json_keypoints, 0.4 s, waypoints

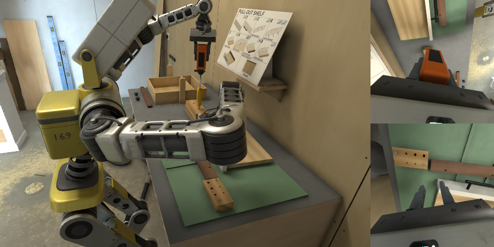R 427 -157 975, 0 0 -100, -31 95 0, 36. L 496 231 1196, 0 0 -100, -90 43 0, 42. Base. Camera 73 -743 1431, 30 83 -48, 94 -33 2
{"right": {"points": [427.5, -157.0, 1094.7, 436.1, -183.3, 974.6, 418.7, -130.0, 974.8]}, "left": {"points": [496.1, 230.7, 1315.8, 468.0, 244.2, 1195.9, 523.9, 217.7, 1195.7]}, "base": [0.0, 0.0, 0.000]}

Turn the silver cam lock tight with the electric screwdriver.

{"right": {"points": [427.5, -157.2, 1095.1, 435.7, -183.5, 975.0, 419.2, -130.0, 975.2]}, "left": {"points": [501.6, 114.5, 1304.3, 481.3, 131.1, 1184.4, 520.8, 97.4, 1184.3]}, "base": [0.0, -0.1, 0.000]}
